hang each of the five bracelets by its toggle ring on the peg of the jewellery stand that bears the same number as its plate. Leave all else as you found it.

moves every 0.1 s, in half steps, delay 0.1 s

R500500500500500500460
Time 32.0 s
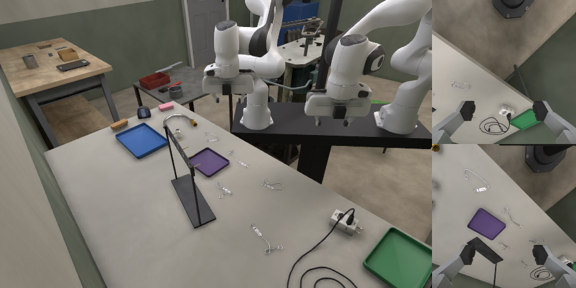C537 R504617479500600500599500486080e559531580 L595625440500600500599500486080e689535503

R498506492501494502460
R497512481502486504460
R493526461502472508500
R489540438504456512500
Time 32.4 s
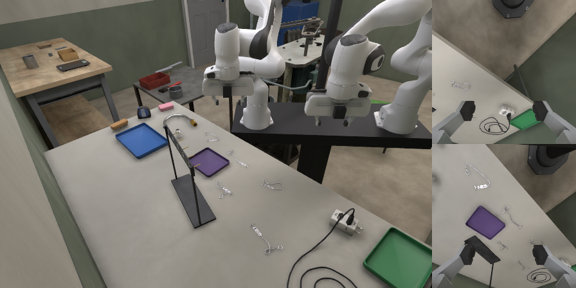C537 R503620475497600501600503498061e556529575 L595625440500600500599500486080e689535503

R486554415508440516460
R483564401510430520479
R482568395512424519500
R481570393516424519500
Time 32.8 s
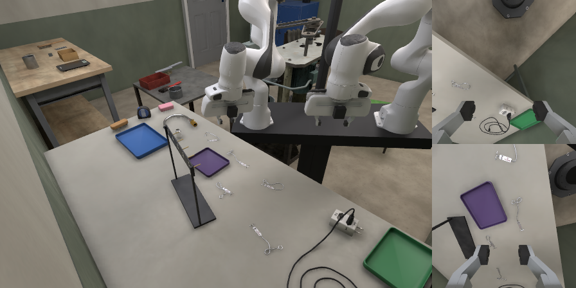C537 R499633454483598504587513548020e543524549 L595625440500600500599500486080e689535503

R483570392519426520500
R483570392520428517500
R484566398521436514500
R484562403518446513500
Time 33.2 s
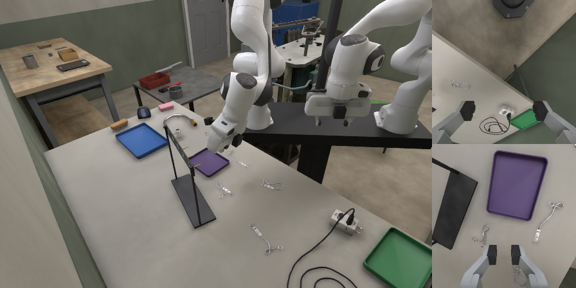C537 R496648431468594507548509587020e532531521 L595625440500600500599500486080e689535503

R485556409514458511500
R485554418511470508500
R487546426508480507500
R488540437505484506500
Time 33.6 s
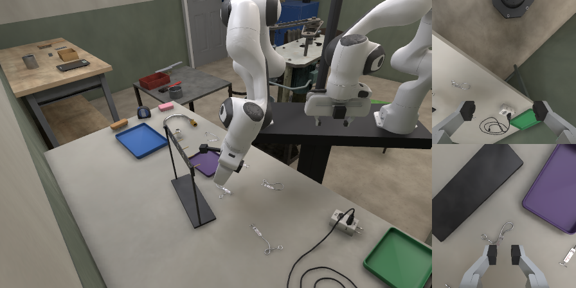C537 R493660413461592508524501597020e526543503 L595625440500600500599500486080e689535503

R492530453502488504500
R494520470501494502500
R495508482501496502500
hold
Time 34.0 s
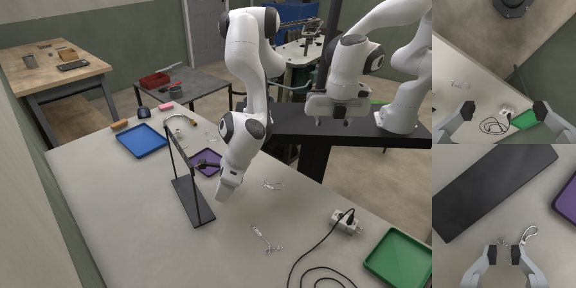C537 R491665405459591508517499598020e525549496 L595625440500600500599500486080e689535503

R500500500498500501500
hold
hold
R499510498500490500500
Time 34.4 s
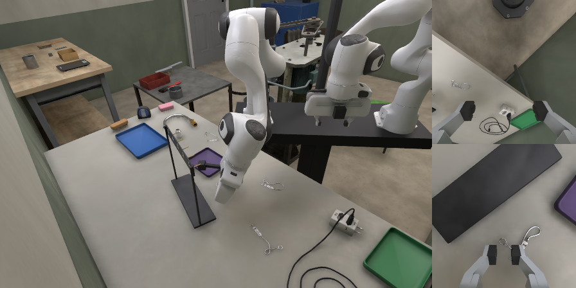C537 R492665405458591507518500598020e525549496 L595625440500600500599500486080e689535503

R497526495500474500500
R496534497500474500500
R496530497500484500500
R499518498500492500500
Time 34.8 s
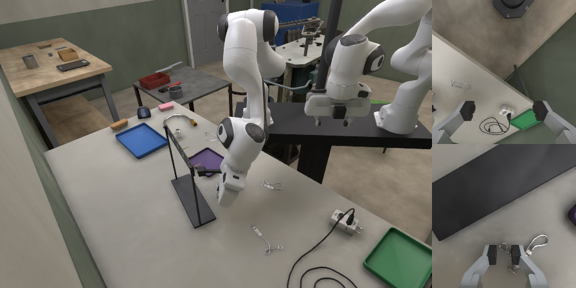C537 R491671404457590501501500600020e523552494 L595625440500600500599500486080e689535503

R500512500
R500506500
R499506498
R500508500
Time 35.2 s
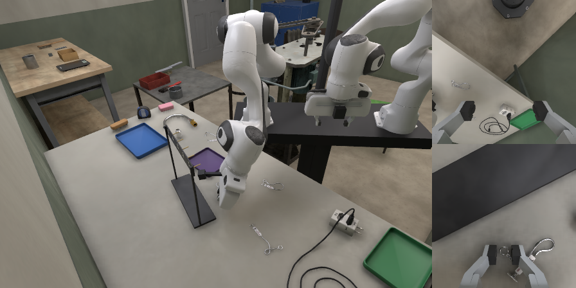C537 R491673404458591501500500600020e523552494 L595625440500600500599500486080e689535503

R500506500
R500508500
hold
hold
R499504503
R499500503
R498502501500500500500
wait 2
R498502501500500500495
hold
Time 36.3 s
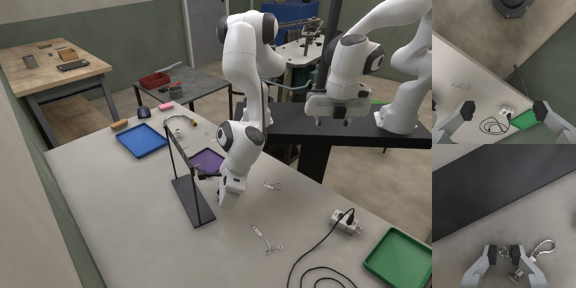C537 R491673404458591500500500600019e523553494 L595625440500600500599500486080e689535503

hold
R500502500500500500496
hold
R500502500500500500496
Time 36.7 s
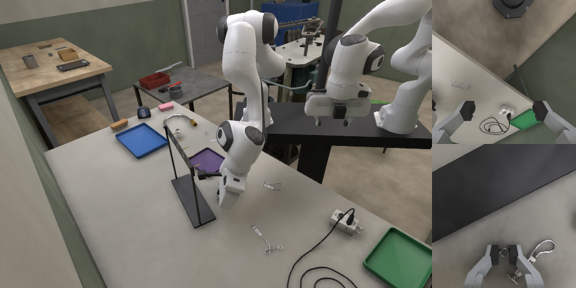C537 R491673404458591500500500600013e523553494 L595625440500600500599500486080e689535503

hold
R500502500500500500505
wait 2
R500494500500502500500
R500482500496506500500
R504458503489516501500
R509436504483528502500
R514412506472544503500
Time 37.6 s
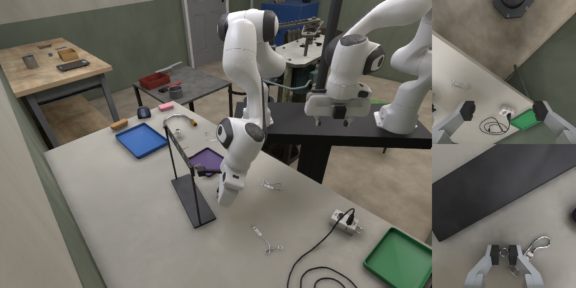C537 R491667405457590499509506599013e525548498 L595625440500600500599500486080e689535503

R515396508463558503500
R518386509459564503500
R521386510457566499500
R519394506454568499500
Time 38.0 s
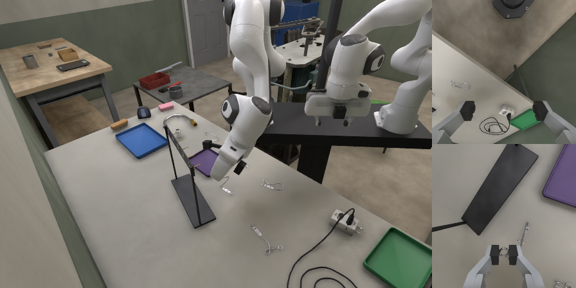C537 R495644406454588492550534580013e532536511 L595625440500600500599500486080e689535503

R514406502454568499500
R509430491453566497500
R505448484453566495500
R502466474452566493500
